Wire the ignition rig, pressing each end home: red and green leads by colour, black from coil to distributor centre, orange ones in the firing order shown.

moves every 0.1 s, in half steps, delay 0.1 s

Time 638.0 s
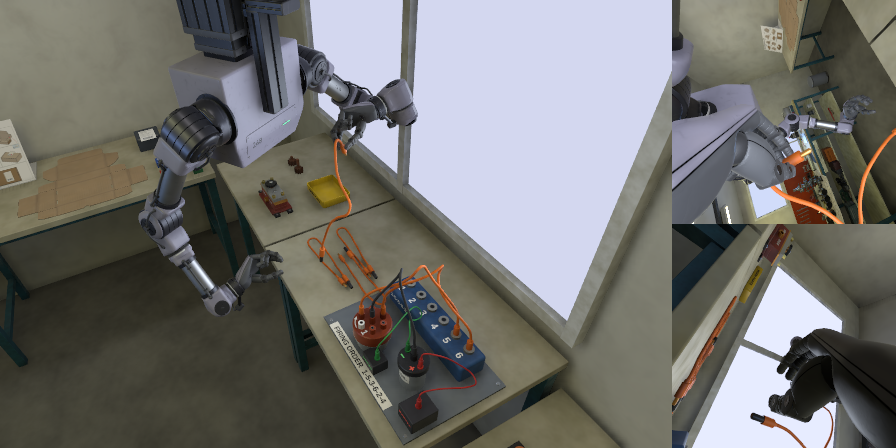C540 R442760513600492506492470595030t515524624i523570625m505570625r489540566l473538560e371693497 L499665536464540416592500460007t514466625i521443626m505444625r488457556l472460551e510676629

hold
hold
hold
hold
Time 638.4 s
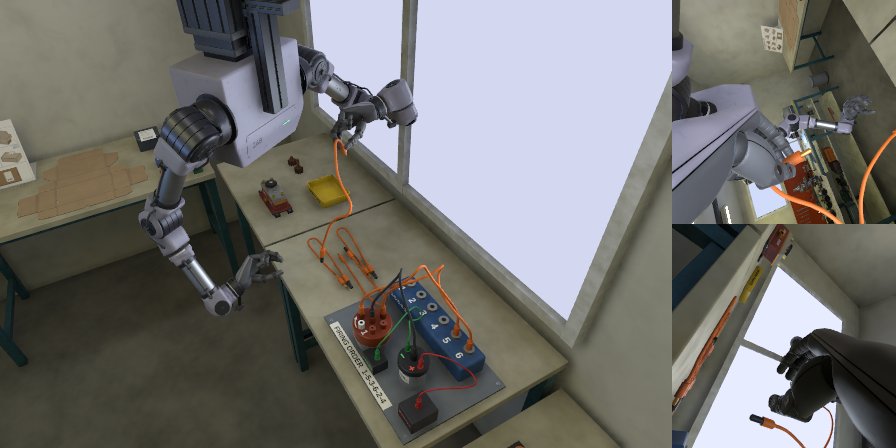C540 R442760513600492506492470595030t515524624i523570625m505570625r489540566l473538560e371693497 L499665536464540416592500460007t514466625i521443626m505444625r488457556l472460551e510676629

hold
hold
hold
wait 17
R515488495496492505500
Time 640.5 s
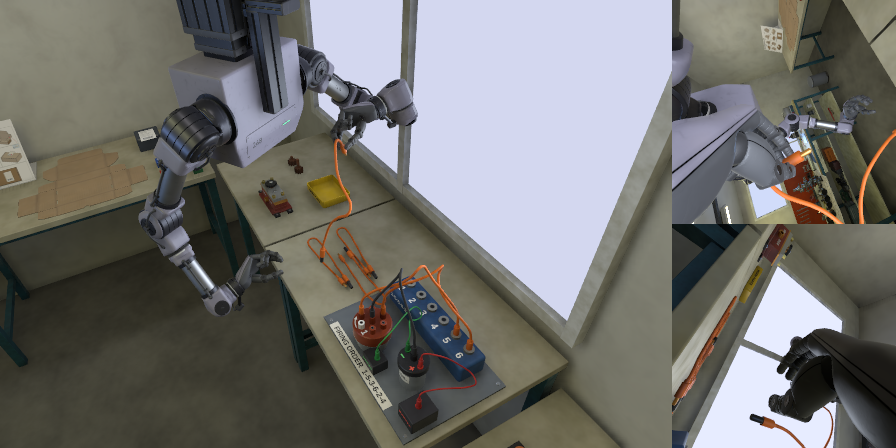C540 R442760513600492506492470595030t515524624i523570625m505570625r489540566l473538560e371693497 L499665536464540416592500460007t514466625i521443626m505444625r488457556l472460551e510676629

R533476489492484509500
R550464482488478514500
R558458479487476518500
R564454478486474520500
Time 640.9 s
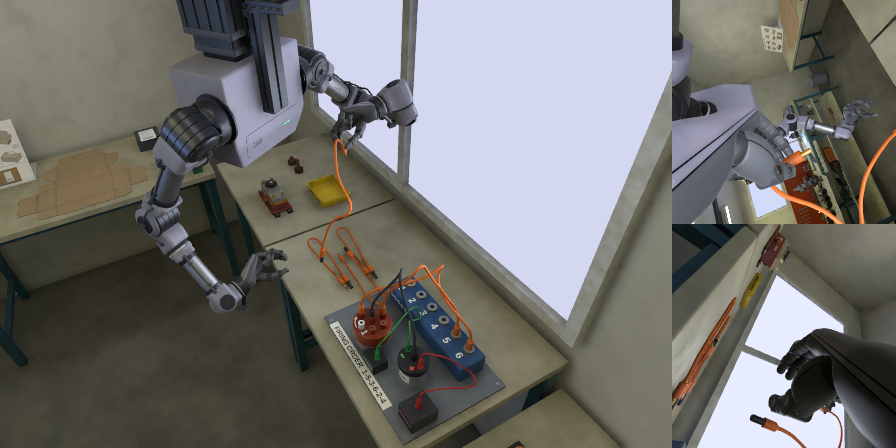C540 R448756512599498516484473595030t515524624i523570625m505570625r489540566l473538560e368691498 L499665536464540416592500460007t514466625i521443626m505444625r488457556l472460551e510676629

R566454478484472518500
R557462483485476514500
R532480490
hold
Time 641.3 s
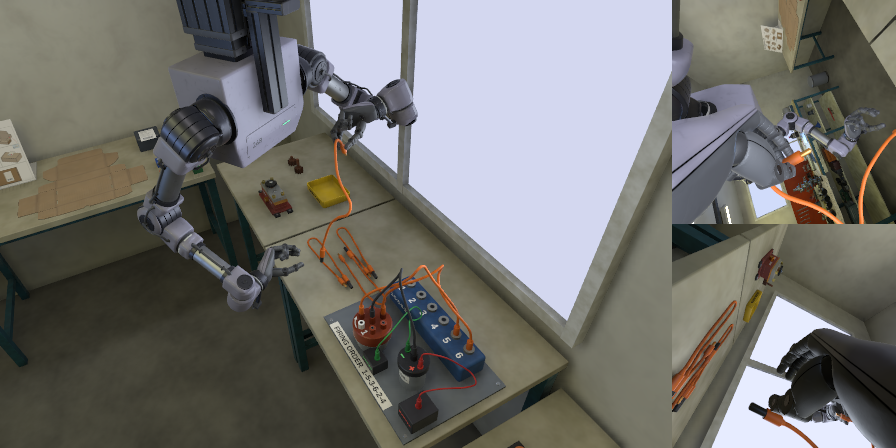C540 R460748508594513533470481593030t515524624i523570625m505570625r489540566l473538560e370691500 L499665536464540416592500460007t514466625i521443626m505444625r488457556l472460551e510676629

hold
R500500500500500500500
hold
hold
R499502502t500502500i500499500m500498500
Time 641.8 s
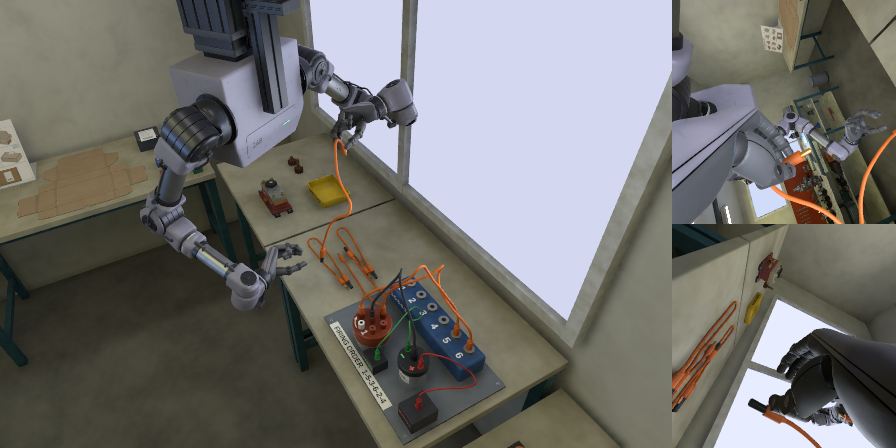C540 R461747508593514534469481593030t515524624i523570625m505570625r489540566l473538560e371692500 L499665536464540416592500460007t514466625i521443626m505444625r488457556l472460551e510676629

R499502502499498502500t500505500i500496500m500495500
Rm500495500
Rt500504500i500496500m500495500
Rt500504500i500496500m500495500
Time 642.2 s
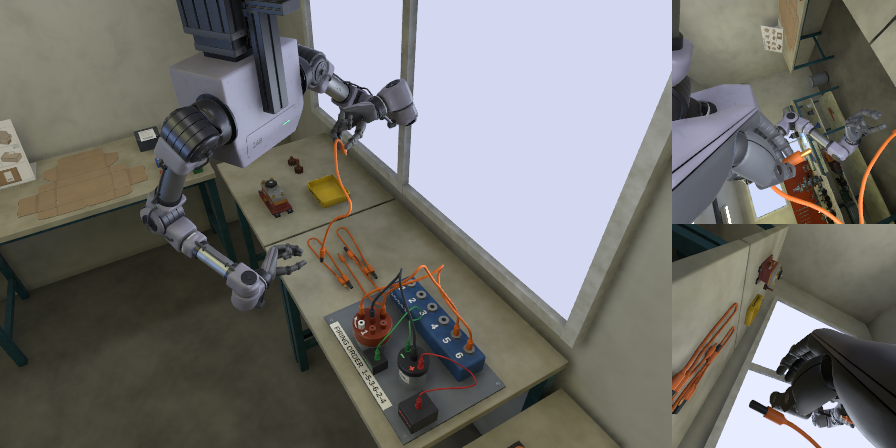C540 R461747508592515535468482593023t515528624i522566625m505566625r489540566l473538560e371692500 L499665536464540416592500460007t514466625i521443626m505444625r488457556l472460551e510676629

Ri500496500m500495500
Rt500504500i500496500m500494500
Rt500504500i500496500m500494500
Rt500504500i500496500m500494500
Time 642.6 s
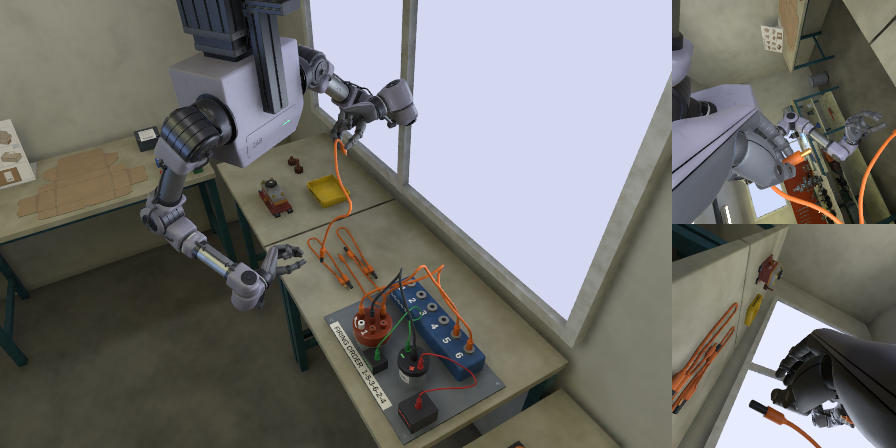C540 R461747508592515535468482593012t515533624i522561625m505558626r489540566l473538560e371692500 L499665536464540416592500460007t514466625i521443626m505444625r488457556l472460551e510676629

R484506500t500496500i500504500m500507500
R455520501t499491500i501508500m500512499
R428532501t500488500i501511500m500514500
R415538501t500492500
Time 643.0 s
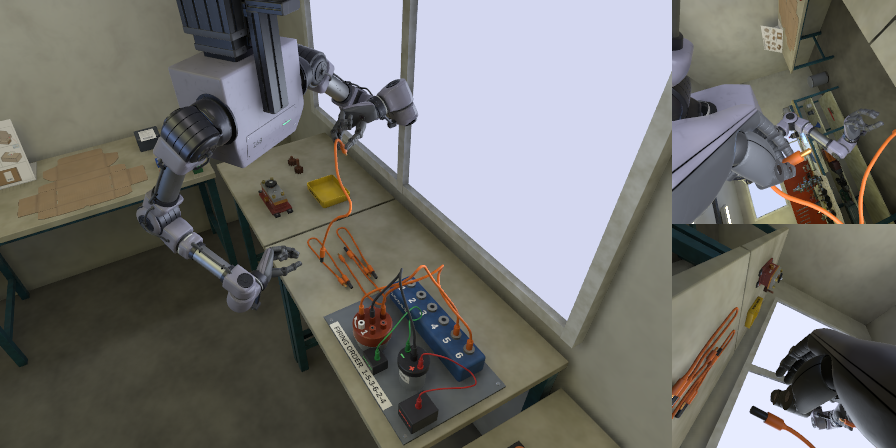C540 R455750508592515535468482593021t515529624i522565625m505564625r489540566l473538560e369691499 L499665536464540416592500460007t514466625i521443626m505444625r488457556l472460551e510676629

R432530500m500504500
R463516500
R484504497
R475502489500500500500
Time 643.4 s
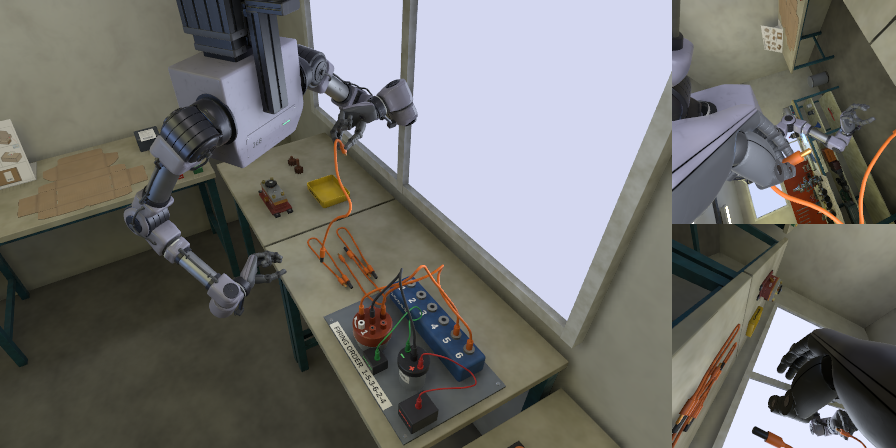C540 R444755508593515535468482593032t515523624i523571625m505570625r489540566l473538560e363688495 L499665536464540416592500460007t514466625i521443626m505444625r488457556l472460551e510676629

R454504477
R435506468
R428506462
R423508460
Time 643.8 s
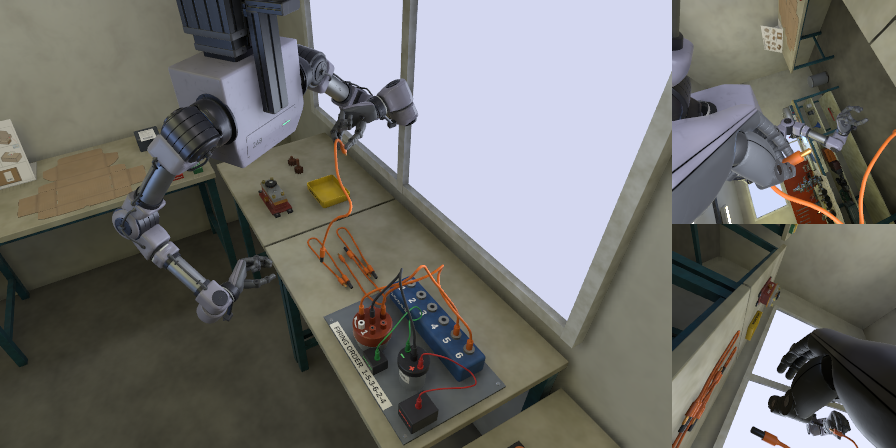C540 R434756503593515535468482593033t515523624i523571625m505570625r489540566l473538560e358685488 L499665536464540416592500460007t514466625i521443626m505444625r488457556l472460551e510676629

R429508463
R439508469
R450506475
R462506480
